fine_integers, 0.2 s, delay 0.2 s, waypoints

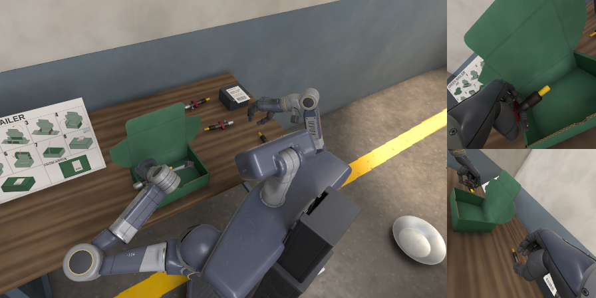R 352 -358 205, 30 17 -94, 81 47 34, 22, tips 14 29 124, 21 65 125, 4 66 125, -12 65 121, -27 68 109. L 447 100 131, 17 -4 -98, -96 20 -17, 7, tips 18 -30 108, 18 -59 110, 6 -45 62, -11 -43 55, -22 -42 51. Base. Camera -138 461 1085, 40 -52 -75, -72 -69 9
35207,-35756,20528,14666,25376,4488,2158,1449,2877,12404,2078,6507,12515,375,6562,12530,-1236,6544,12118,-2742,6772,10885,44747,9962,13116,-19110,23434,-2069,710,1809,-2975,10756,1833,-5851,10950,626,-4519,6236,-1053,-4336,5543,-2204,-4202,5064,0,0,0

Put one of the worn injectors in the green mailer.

35137,-35728,20523,14641,25412,4444,2147,1469,2914,12431,2075,6467,12590,377,6567,12527,-1233,6549,12115,-2742,6716,10883,45521,5038,12396,-19620,23406,-1568,0,1927,-4590,9774,2330,-3543,9296,629,-4442,6299,-1032,-4287,5556,-2159,-4196,5062,-19,22,0
